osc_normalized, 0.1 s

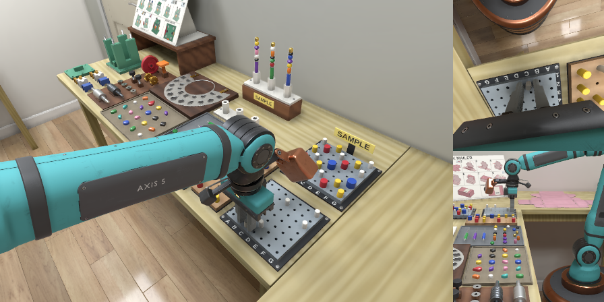R 481 17 19, 0 0 -100, -8 100 0, 21. Camera 232 -296 565, 42 64 -65, 80 -59 -6

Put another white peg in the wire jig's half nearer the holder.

[0.000, 0.000, 0.042, 0.000, 0.000, 0.000, 0.63]
